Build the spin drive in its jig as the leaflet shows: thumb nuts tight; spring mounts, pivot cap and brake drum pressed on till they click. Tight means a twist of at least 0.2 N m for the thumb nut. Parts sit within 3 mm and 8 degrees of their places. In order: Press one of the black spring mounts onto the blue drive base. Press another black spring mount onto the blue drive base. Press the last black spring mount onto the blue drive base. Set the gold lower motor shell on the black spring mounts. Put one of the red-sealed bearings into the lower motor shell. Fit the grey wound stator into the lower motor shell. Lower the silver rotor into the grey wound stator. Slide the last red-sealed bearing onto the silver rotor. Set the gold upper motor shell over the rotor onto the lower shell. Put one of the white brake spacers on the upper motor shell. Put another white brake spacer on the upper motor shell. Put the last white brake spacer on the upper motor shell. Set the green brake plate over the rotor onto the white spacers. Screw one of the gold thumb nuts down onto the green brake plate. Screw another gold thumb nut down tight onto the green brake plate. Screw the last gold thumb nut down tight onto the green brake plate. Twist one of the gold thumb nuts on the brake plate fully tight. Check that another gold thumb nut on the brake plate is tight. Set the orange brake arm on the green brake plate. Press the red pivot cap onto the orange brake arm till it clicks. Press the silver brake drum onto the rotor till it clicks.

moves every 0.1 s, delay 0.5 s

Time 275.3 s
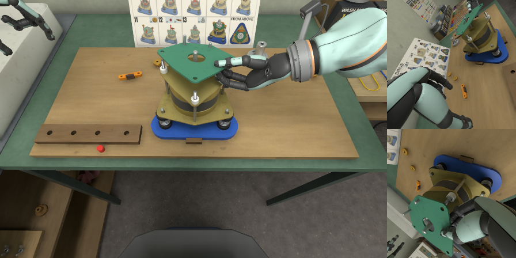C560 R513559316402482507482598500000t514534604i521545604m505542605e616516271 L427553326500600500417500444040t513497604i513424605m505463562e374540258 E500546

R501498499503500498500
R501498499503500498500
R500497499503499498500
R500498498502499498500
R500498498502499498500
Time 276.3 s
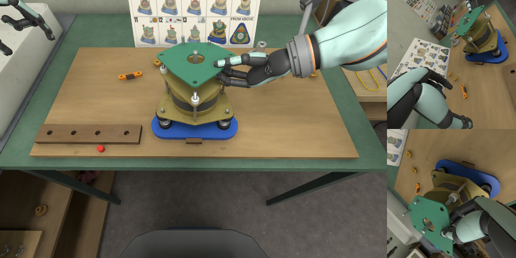C560 R513559316401490503490599507000t514534604i521544604m505543605e614512271 L427553326500600500417500444040t513497604i513424605m505463562e374540258 E500546

hold
hold
R501500498
R501500497
R501499497
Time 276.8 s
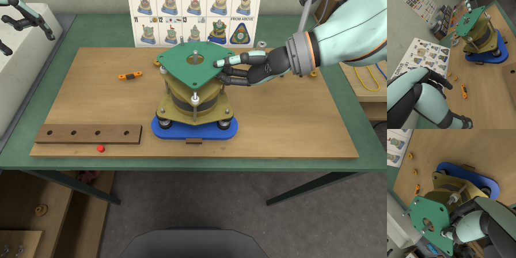C560 R513559316400494502494599511000t514534604i521544604m505543605e613510271 L427553326500600500417500444040t513497604i513424605m505463562e374540258 E500546

hold
R500499499500500499500t499534479i495486493m498483487
R500500499500500498500
R500500499500500498500
R500499499500500498500i494488494m498482487
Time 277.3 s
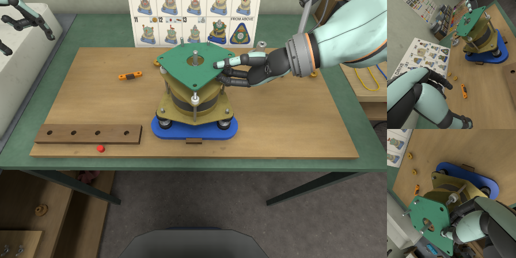C561 R513559316400494502494599511000t514534604i521544604m505543605e613510270 L427553326500600500417500444040t513497604i513424605m505463562e374540258 E500546

R501499498501500498500
R500499498501500498500
hold
Rt502535479
hold
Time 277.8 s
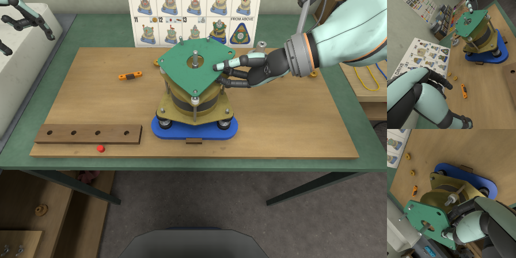C560 R513560316400497502497599510000t512534604i523542604m505543604e612508271 L427553326500600500417500444040t513497604i513424605m505463562e374540258 E500546

R501498499
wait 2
R500498498499500498500i493487494
R500498498498500495500
R500497498498500493500
R500497498498500493500t502528485i495489494m498485491
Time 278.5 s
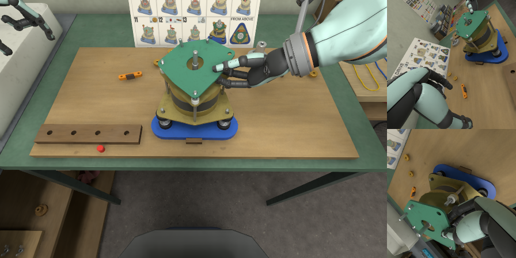C560 R513561316400500502500599511000t512534604i523543604m505543604e611507271 L427553326500600500417500444040t513497604i513424605m505463562e374540258 E500546

R499496498498500493500t500510496i499496498m500495497
R499495498498500493500t500499500i501500500m500501500
R499494498498500494500t500498500i502501500m500501500
R499495498498500494500t500498500i501501500m500501500
R499497498498500493500t500498500i501502500m500502500
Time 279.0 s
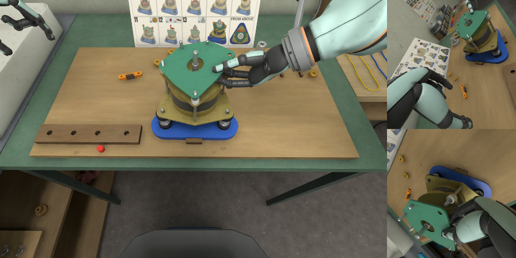C561 R513561315400508502508599508000t512534604i521543604m505543604e608502270 L427553326500600500417500444040t513497604i513424605m505463562e374540258 E500546

R499498499498501493500t500495500i501505500m500505500
R499499499498501493500i499507500m500505500e490495504
R499500499498500493500i498506500m499505500
R500500499499500493500i497504500
R500500499500500492500i498501500m499500500e489495503
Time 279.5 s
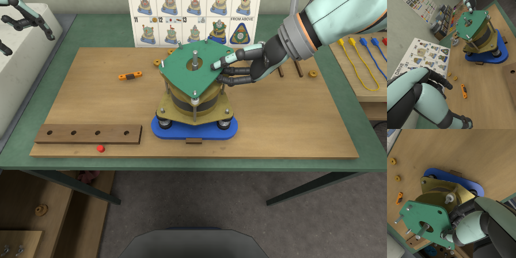C560 R513560315402520502520598503002t512531604i522546605m506547605e602495270 L427553326500600500417500444040t513497604i513424605m505463562e373540258 E500546

R500500499500500492500i497499500m500499500
R500500499500501492500i498497500
R500499499500501493500i498496499e489495503
R499499498500500493500i499496499
R500499499500500493500i500496499e491498504
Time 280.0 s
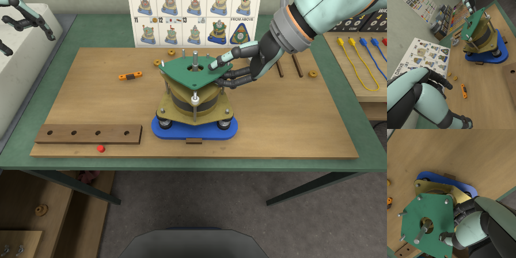C560 R512561316406534501534594500015t512527604i521556605m505553605e596491271 L427553326500600500417500444040t513497604i513424605m505463562e374540258 E500546

R500500499500500493500
R500500499500500494500i500497500e492499504
R500499499500500494500
R499500498500500494500i500498500e493500505
R499500498500500495500i501498500
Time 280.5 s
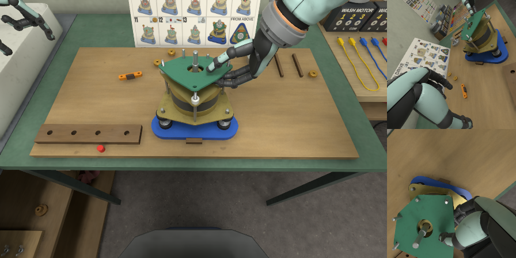C560 R512562316412547502547588499014t512527604i518554605m505552605e590487271 L427553326500600500417500444040t513497604i513424605m505463562e374540258 E500546

hold
hold
hold
R503498499i501499499
R506498498e507505502
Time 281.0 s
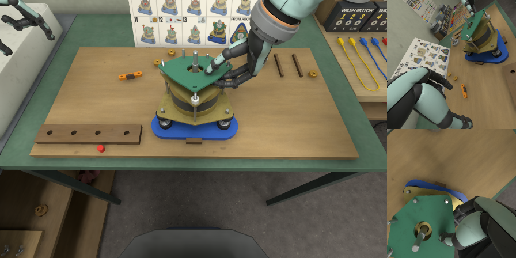C560 R512563316418557502557582499013t512527605i519552605m505552605e586486273 L427553326500600500417500444040t513497604i513424605m505463562e374540258 E500546

R508499497e510507502
R509499497e509507501
R508499498e509507501
R508499498e508506501
R508499497i499500500e508506501
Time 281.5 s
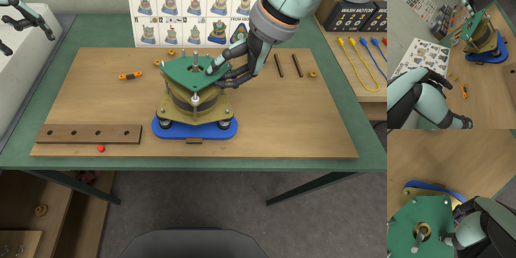C560 R512563316419558502558581499013t512527605i520551605m505552605e586486273 L427553326500600500417500444040t513497604i513424605m505463562e374540258 E500546

R507499497e508506501
Re504505502
R502499499
hold
hold
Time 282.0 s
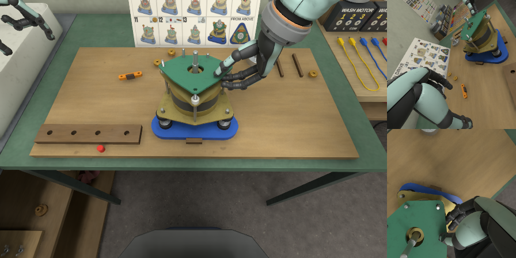C560 R516563315419558502558581499013t512527605i521551605m505552605e592489272 L427553326500600500417500444040t513497604i513424605m505463562e374540258 E500546

hold
Lt500502500i501498500m500500503
Lt500506500i503493500m499498517
Lt500510500i505490500m499481536
Lt500511499i505491500m500454538
Li505494499m501454525
Lt500504499i503497499m501464508
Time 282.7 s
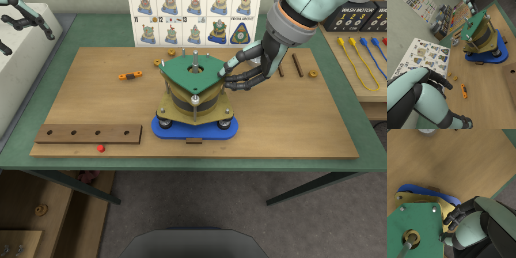C561 R518564314419558502558581499013t512527605i520552605m505552605e594490272 L427553326500600500417500444040t513497604i513424605m505463562e374540258 E500546

Lm501483500
hold
R502498499 Li500497499
R508498499e507506501
R516498498e516510498
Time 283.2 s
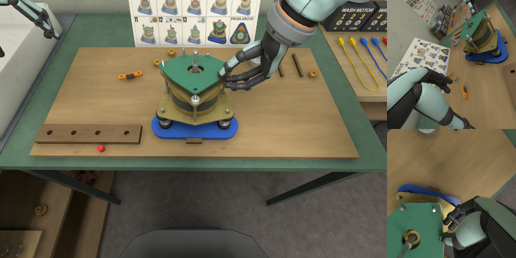C561 R518564314419558502558581499013t512527605i520552605m505552605e594490272 L427553326500600500417500444079t513509604i519414605m505422606e374540258 E500546

R526495497e522510491
R531491496e527512486
R521492496e524520495
Re518526506
R501499500e512527511
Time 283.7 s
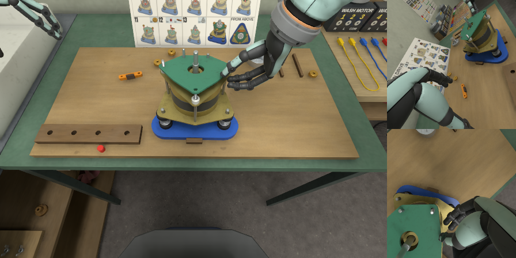C560 R520563314419558502558581499013t512527605i520552605m505552605e596491272 L427553326500600500417500444081t513510603i520412605m506411605e374540258 E500546

Re510529512
Re509530512
Re508530511
Re506530511
Re503530512
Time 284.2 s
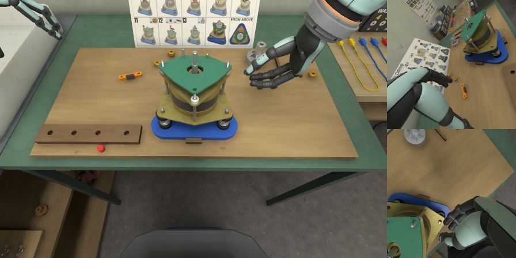C560 R529561314419558502558581499013t512527605i520552605m505552605e608500269 L427553326500600500417500444081t513510603i520412605m506411605e373540258 E500546

Re502531512 Le501501502
Re500533512
Re498533512
Rt500499500i500501501m500501500e496534512 Li500501500m500501500
R508493497500501503500t500494500i500507501m500507500e504527501 L505499499t500495501i500506501m500506500
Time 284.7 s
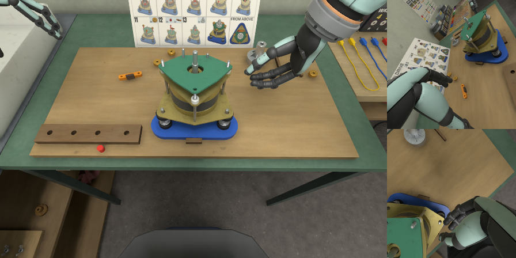C560 R529561313419559502559581499013t512527605i520552605m505552605e613516274 L427553326500600500417500444081t513510603i520412605m506411605e373540258 E500546

R521484495499503507500t500490500i500510500m500510500e516511484 L512499500t500489501i500511500m500512500
R522481496497508515500 L522499501t500488501i500509499m500512500
R512482500494514525500 L533500502t500487500m500512500
R505484504492518530500i500502500 L541501504t500489500i500506499m500512500
R503485506492520531500 L547502506t500488500i500511500m500512500
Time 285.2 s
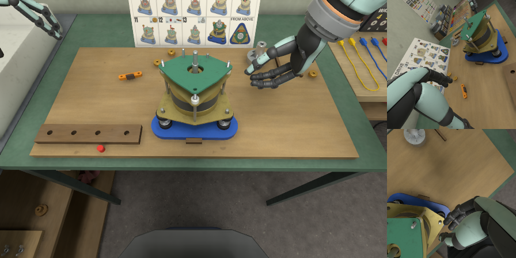C560 R530561313418558502558582499014t512526605i520552605m505552605e614534279 L427553326500600500417500444081t513510603i520414605m506411605e374540258 E500546

R504484508492522530500 L550502506t500488500i500513500m500512500
R506484508491523529500 L551502505t500489500i500512500m500512500
R508485508491524528500e507529479 L551502505t500490500i500510500m500505500
R509485510490525527500 L551502505t500497500i500504500m500505500
R511486511489525526500 L550502505t500497500i500504500m500503500
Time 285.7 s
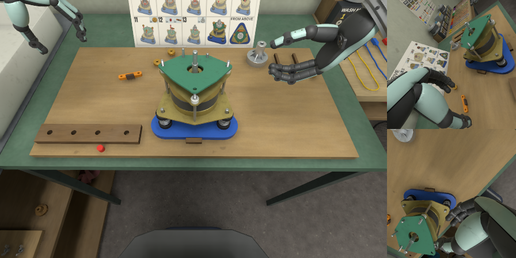C560 R536551314405523520520596481033t512517604i520562605m505562605e624542267 L444554328499600500417499444052t513493605i520427605m505430605e378542267 E500546

R512488511488525526500 L550503505i500501500m500502500
R513490511487526525500 L547503505t501489497i500506499m500505498
R514491511485526523500e505498487 L541502505t500497500i500501500m500502500e535505520
R515492510484526522500e504493492 L532500503t501490498i500505499m500505499
R516494509483526521500e501498498 L522500502500499499500t500504501i500499501m500498501
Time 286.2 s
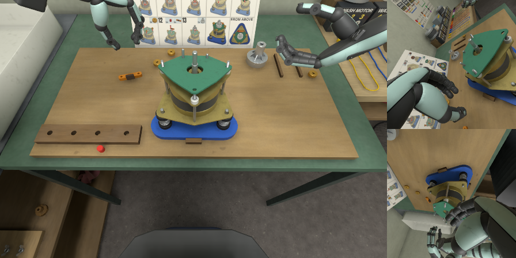C560 R541542322422483561458586470033t512517604i520562605m505562605e630556255 L472556331499600500417499444025t513480605i520442605m505442605e393543285 E500546

R516496508481525521500 L512500501t500503501
R517498508480525521500 Lt499505501
R518500507479525520500 Li500499500
R518501505477523519500
R517503503475522518500
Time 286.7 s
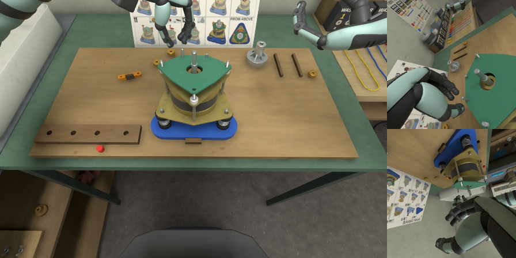C561 R551538329471481594415550484033t512517604i520562605m505562605e632558246 L494558334499600500417499444013t513472604i520447605m505447605e411543297 E500546

R517505501474521518500
R516506500473520518500e498479511
R515507498472518517500
R514507495471516517500
R513508494470514517500
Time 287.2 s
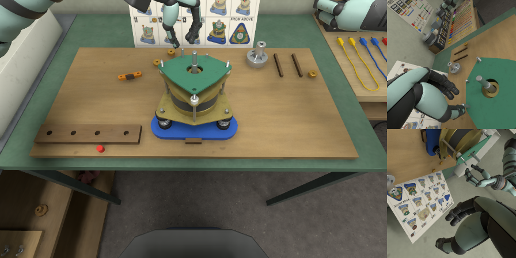C560 R563539334517519597402514514033t512517604i520562605m505562605e630560251 L496558335499600500418499443019t513477604i520445605m505444605e414543298 E500546

R511509492469512518500
R510509490469509518500
R509508489471506517500
R507506488474504516500
R505504489479502513500
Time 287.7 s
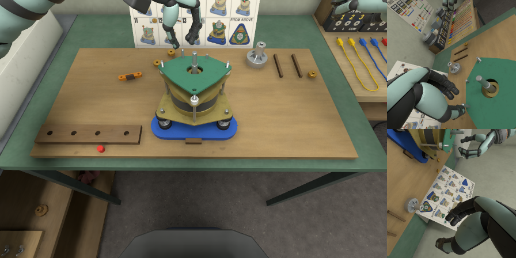C560 R572546332530572562411498545033t512517604i520562605m505562605e629551257 L496558335500600500418499443020t513477604i520445605m505444605e414543298 E500546

R503503492485501509500
R501501495492501505500
hold
hold
hold
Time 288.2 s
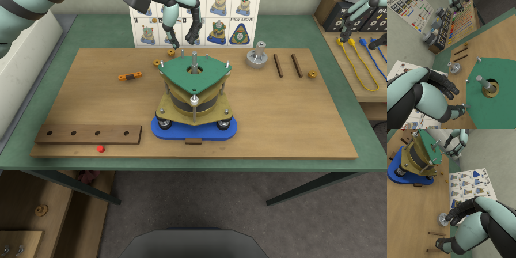C560 R577552325507599511418499558033t512517604i520562605m505562605e628548259 L496558335500600500418499443020t513477604i520445605m505444605e414543298 E500546

hold
hold
R498499499 L498499499
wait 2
L499499499
L498504498
L497509498501501499500
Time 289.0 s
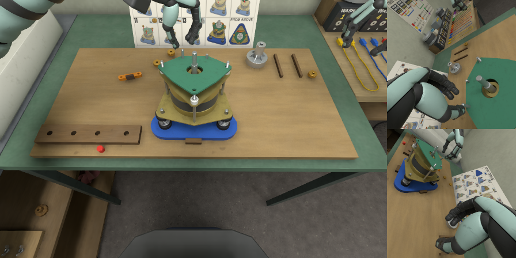C560 R577553324500600501419500559033t512517604i520562605m505562605e628549259 L496558335500600500418499443020t513477604i520445605m505444605e414543298 E500546

L498511499
L499511499
L499506498
L499501498
hold
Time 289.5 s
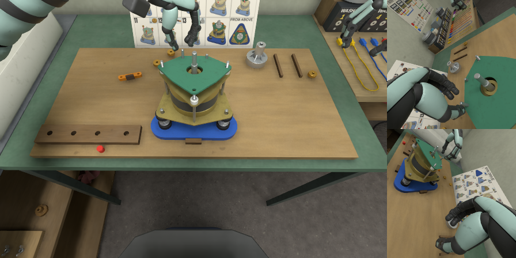C560 R577553324500600501419500559033t512517604i520562605m505562605e628549259 L496560334500600500417500444020t513477604i520445605m505444605e413544297 E500546

Lt500497500i500503500m500503500
Lt500495500i500505500m500505500
Lt500495500i500506500m500505500
Lt500495500i500506500m500505500
Lt500496500i500506500m500505500
Lt500496500i500506500m500505500
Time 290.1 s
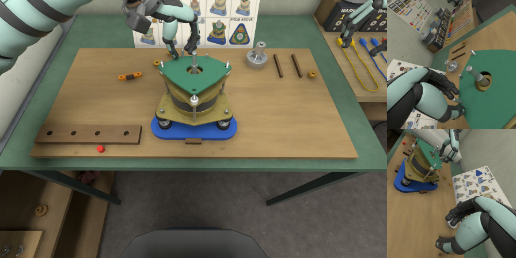C560 R577553324500600501419500559033t512517604i520562605m505562605e628549259 L496564334500600500417501444020t513477604i520445605m505444605e412548297 E500546

Lt500495500i500506500m500505500
Lt500495500m500505500
Lt500498500m500503500
Lt500496498i499504498m500501498
Lt501492497i499505498m499502498
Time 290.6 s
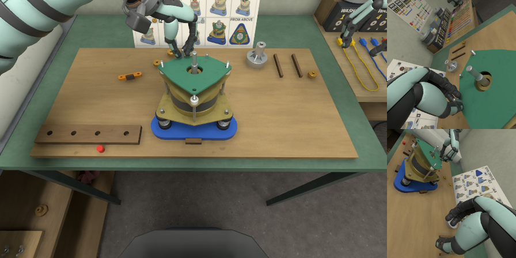C560 R577553324500600501419500559033t512517604i520562605m505562605e628549259 L496564334500600500417501444005t513470605i520453606m505452605e412548297 E500546

Lt501492497
Lt501491497i499505498m500503499
Lt501491497m500503499
Lt501490496i498504498m500503498
Lt501490496i498504498m500504498
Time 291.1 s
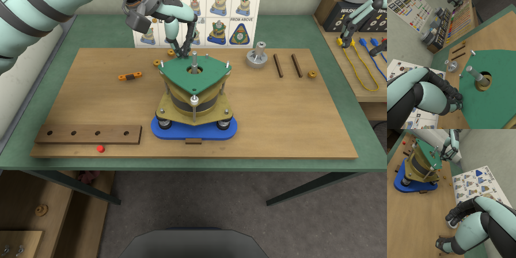C560 R577553324500600501419500559033t512517604i520562605m505562605e628549259 L496564334500600500417501444000t513467605i520457606m506456605e412548297 E500546

Lt501490496i499503499
L500495500m500503499
L500492499
L500491499
L500491498
hold
L500496500
hold
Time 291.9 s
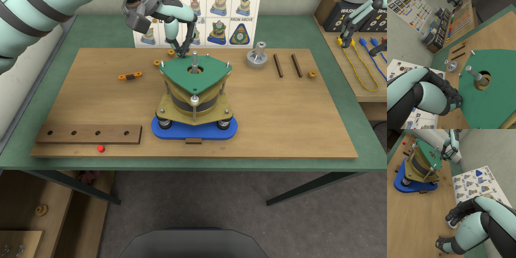C560 R577553324500600501419500559033t512517604i520562605m505562605e628549260 L495564334500600500417500444000t513465604i519462604m505458604e413548297 E500546

hold
L501501500
L501504499
L501503499t501496498i500498500m500497500
Lt501506500i501490501m500490501
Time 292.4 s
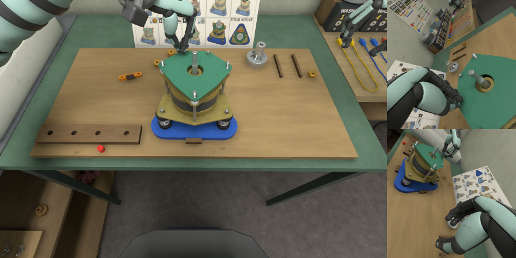C560 R577553324500600501419500559033t512517604i520562605m505562605e628549260 L495561334500600500417500444000t512464603i519462604m505460603e412546297 E500546

Lt501513501i501486501m501485502
Lt500514501i501485501m500486502
Lt500510501i501485501m500490501
Lt500504500i499493500m500497500
Li499498500
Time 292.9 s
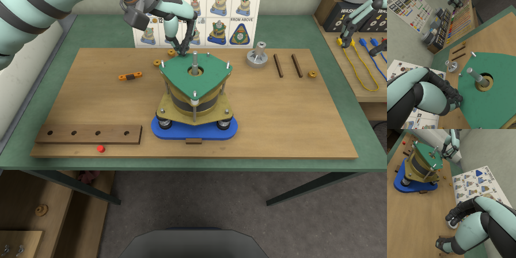C560 R577553324500600501419500559033t512517604i520562605m505562605e628549259 L495563334500600500417501444000t512464603i520461604m505459603e412547297 E500546

hold
hold
hold
L499493499t500501500i500499500m500499500
L499488499
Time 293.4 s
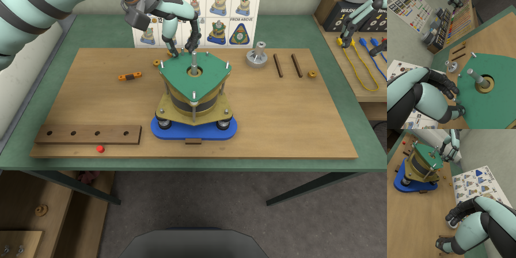C560 R577553324500600501419500559033t512517604i520562605m505562605e628549259 L496563334500600500417500444022t513478604i521443605m505443605e412547297 E500546

L499486499
L499487498
L499491499
hold
hold
hold
